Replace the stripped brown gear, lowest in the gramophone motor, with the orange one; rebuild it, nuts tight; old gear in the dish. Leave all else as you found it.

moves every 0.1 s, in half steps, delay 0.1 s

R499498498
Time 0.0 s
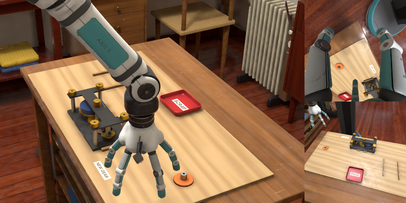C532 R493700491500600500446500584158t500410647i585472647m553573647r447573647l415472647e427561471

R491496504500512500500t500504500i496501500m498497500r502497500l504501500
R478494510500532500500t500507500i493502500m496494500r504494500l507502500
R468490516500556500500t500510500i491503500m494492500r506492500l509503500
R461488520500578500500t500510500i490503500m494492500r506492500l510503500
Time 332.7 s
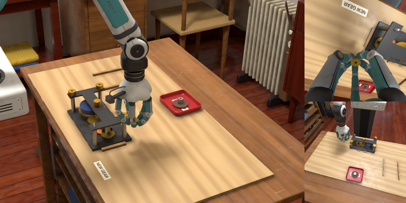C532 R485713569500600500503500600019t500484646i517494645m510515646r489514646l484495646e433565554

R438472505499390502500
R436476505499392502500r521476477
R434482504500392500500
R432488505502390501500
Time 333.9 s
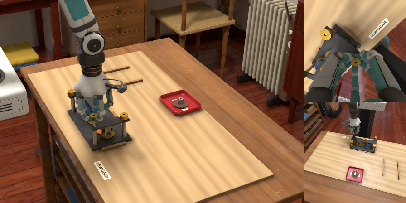C532 R455712572500600500403500477019t500484646i517494645m511515646r489514646l484495646e417556555

hold
R501508498i475512481r522476477
R501518498
R501520498
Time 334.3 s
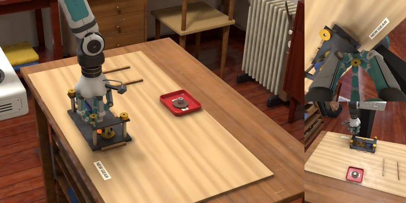C532 R455712572500600500403500477019t500484646i517494645m511515646r489514646l484495646e418557556

R499516498
R499514498
R499510498
R499506498
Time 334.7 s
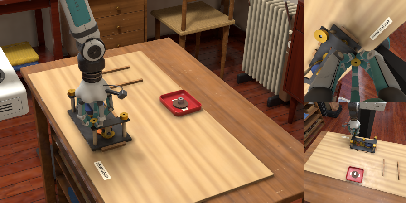C532 R455717572500600500403500477019t500484646i517494645m511515646r489514646l484495646e422559557

hold
hold
R499500498501526498500
R499500498501558498500
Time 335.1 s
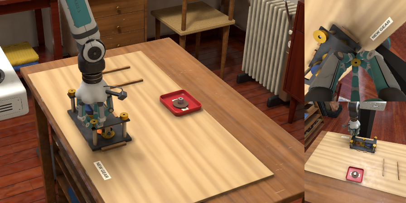C532 R455717572500600500402500479019t500484646i518494645m511515646r490514646l484495646e423559558

R499500498500584500500
R499500498500598500500
R499500498500604500500
R499500498500606500500
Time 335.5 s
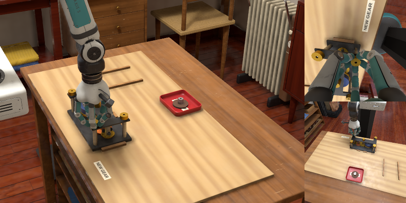C532 R456717572501600500409500542019t500484646i518494645m511515646r490514646l484495646e423559557

R499500498500608500500
R499500498499608502500
R499500498499606502500
R499500498500606500500
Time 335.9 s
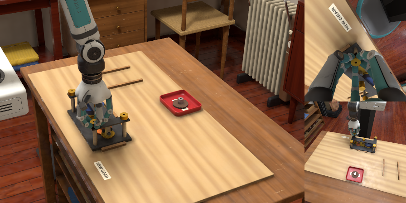C532 R456717572500600500466500594019t500484646i518494645m511515646r490514646l484495646e423559557

R497500497498606499500
R497500497500608500500
R499500498500608500500
R499500498500606500500
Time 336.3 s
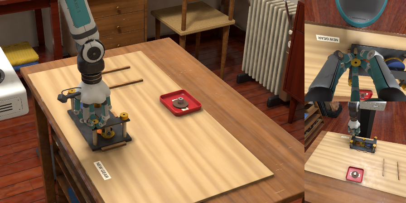C532 R455717571500600500534500594019t500484646i518494645m511515646r490514646l484495646e423559557

R498500499500606500500i475513481r522477477l530506478
R498500499500608500500
R498500499502608501500
R498500499502606501500
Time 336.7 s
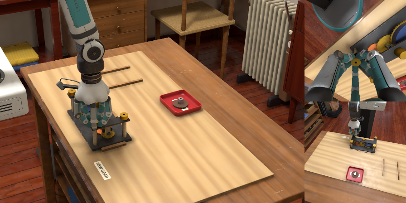C532 R455718571500600499595500532019t500484646i518494645m511515646r490514646l484495646e423559558

R498500499500606500500
R498500499500608500500
R498500499500608500500
R498500499502606501500
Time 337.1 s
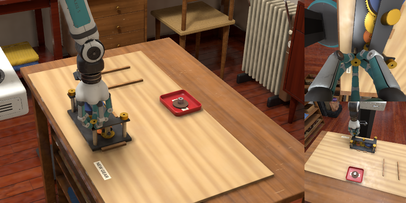C532 R455718572500600500589500455019t500484646i518494645m511515646r490514646l484495646e423559558

R500500500502606501500
R500500500500606500500
R500500500500606500500
R500500500501608498500
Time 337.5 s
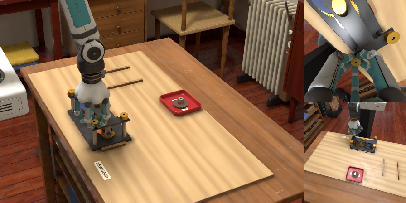C532 R455718572499600500531500405019t500484646i518494645m511515646r490515646l484495646e423559558

R501500498501608498500
R501500498500606500500
R501500498500606500500t499519488i476511484m482477481r519478480l528505481
R501500498500594500500t500509496i489506494m491489493r510490493l513503493
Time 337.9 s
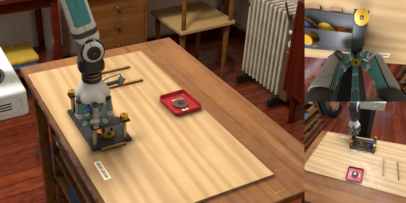C532 R455718572500600500454500411019t500484646i518494645m511515646r490514646l484495646e423559558

R501500498500578500500t500499500i499500500m500499500r501500500l501500500
R499500498500550500500i500500499m500501500r500501500l499500500
R499500498501522498500i500500499
Rt500500499i500501499m500501499r500500499l500499499
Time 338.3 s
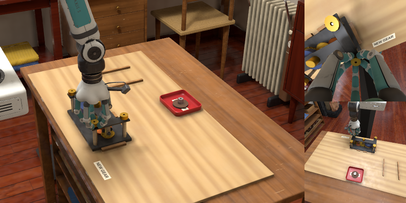C532 R455717572500600500417500444023t500482646i519493646m513516647r489516647l482495647e423559558

Rt500499499i501500499m500501499r499501499l499499499
Rt500494500i505499500m502504500r497504500l495497500
Rt500493500i506499500m503505500r496504500l494497500
Ri506499501m502504500
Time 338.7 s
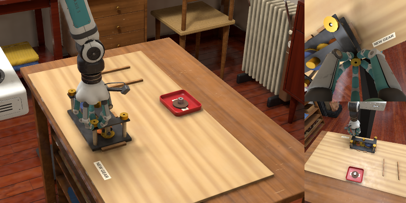C532 R455718572500600500417500444029t500478646i522492645m514519646r488518646l480494646e423559558

R499500498t500498500i502500501m501501500l498499500
Rt500500501i499500501
Ri498501501
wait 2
R501498498500472500500
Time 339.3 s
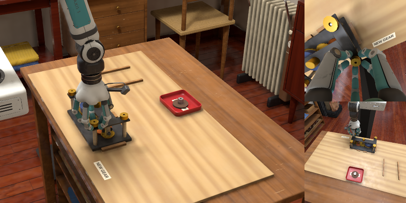C532 R455718572500600500417500444035t500475647i524492647m515521646r485521646l476492646e423560558

R501498498500442500500
R499498498500416500500
R499498498500402500500
R499498498500396500500
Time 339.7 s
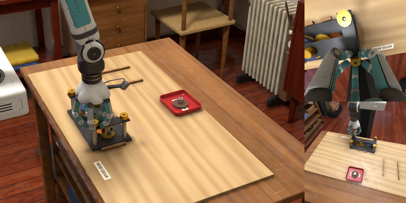C532 R455718572500600500444500417035t500475647i524492647m515521646r485521646l476492646e423560558

R499498498500394500500
R499496496500392500500
R499496496500392500500
R499498498500394500500
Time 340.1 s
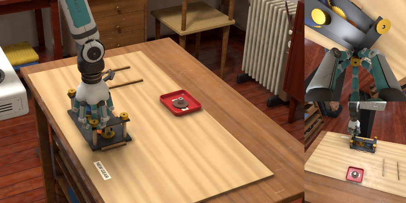C532 R455717572500600500519500402035t500475647i524492647m515521646r485521646l476492646e423559558

R500500500500394500500
R501500498499394502500
R499498498499394502500
R499498498502392501500
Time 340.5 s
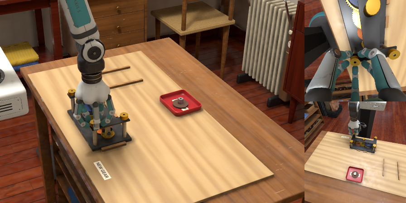C532 R455717572500600499583500444035t500475647i524492647m515521646r485521646l476492646e423559558

R499498498502392501500
R501498498500394500500
R501498498500394500500
R498500499500394500500
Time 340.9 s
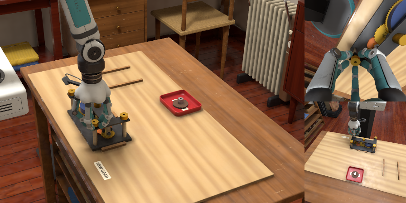C532 R455717572500600500599500511035t500475647i524492647m515521646r485521646l476492646e423559558

R499500498500394500500
R499498498500392500500
R499498498500392500500
R499498498500394500500
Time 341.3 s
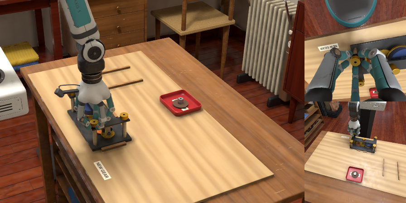C532 R455717572500600499554500584035t500475647i524492647m515521646r485521646l476492646e423559558

R499500498500394500500
R501500498500394500500t500502500i498501500
R499498498500392500500t500506500i494502500m498497501r502497501l504501501
R498498499502394501500
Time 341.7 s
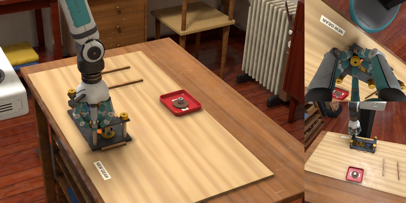C532 R455717572500600499478501597035t500475647i524493647m515521646r485521646l476492646e423559558

R498498499502408501500t500506499i494502499m497496500r503496500l504502500
R501500498500428500500t500506500i494502500m497495500r504495500l506502500
R501498498500458500500t500501499i499500499m497495499r504495499l506502499
R500498500500490500500m497496500r501499500l506502500
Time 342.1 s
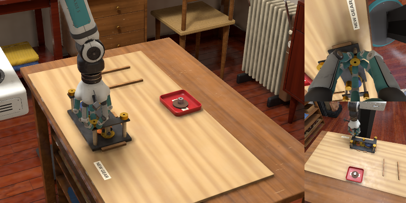C532 R455717572500600500425500566026t500480647i519494647m513518647r487518647l480494647e423559557

R498500499500526500500t500505497i494502497m497497498r503496497l505501497
R499500498500554500500t500511496i487504494m494492495r506491494l510503494
R499500498500578500500t500513495i483506492m492490493r508488493l513504492
R499498498500596500500m492490493r507488493
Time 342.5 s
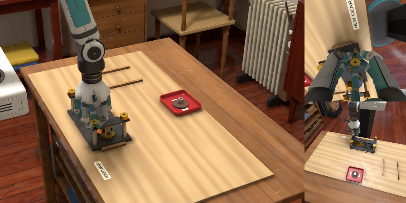C532 R455717572500600500431500572022t500482647i518494647m512515647r489516647l482495647e423559557

R498498499500606500500t500512494i484506491m491488492r508486492l515503492
R500498500500608500500t500513493i482507489m490486490r510484490l517503490
R500498500500606500500t500514492i481507488m490485489r510483489l519504489
R500498500500606500500
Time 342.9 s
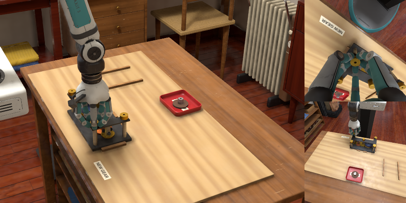C532 R455717572500600500498500600021t500483647i517494647m511515647r489516647l483495647e423559558

R501498498501606498500i481508489m490486490
R501498498501606498500l518503489
R501498498500606500500
R501498498500608500500
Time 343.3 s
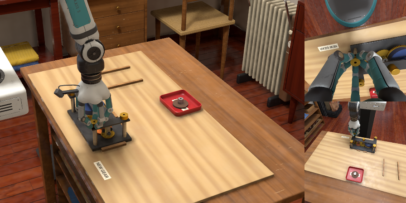C532 R455718572500600500570500572021t500483647i516494647m511515646r489516647l483495647e423559558

R501498498500608500500
R501498498500606500500
R501498498500606500500
R501498498501606498500
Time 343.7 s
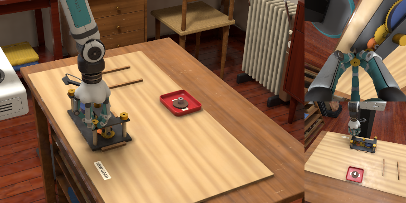C532 R455718572499600500600501501021t500483647i516494647m511515646r489516647l483495646e423560558

R501498496501606498500
R501498496500606500500
R499498496500608500500
R499498496500608500500i482509488m491485490r509483489l519503489
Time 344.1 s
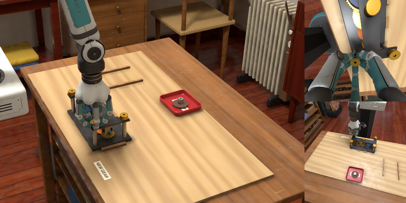C532 R455718572499600500571500429021t500483647i516494647m510515646r489516647l483495646e423560558

R499498496500606500500
R499498498500606500500
R499498498498606499500
R499498498498606499500
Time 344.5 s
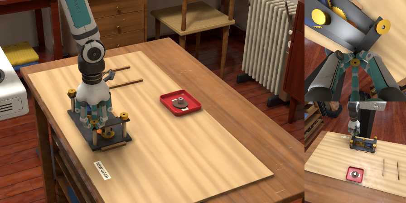C532 R455718572500600501499501400021t500483647i516495647m510515646r488516647l483494647e423560557

R499498498500606500500t500512494i484507491m493487492r509486491l516503491
R499498498500594500500t500505498i493503497m497494497r504494497l507501497
R499498498500576500500t500499500i500499500m500500499r500499500l500499500
R499498498500546500500m500501500r499500500l499500500
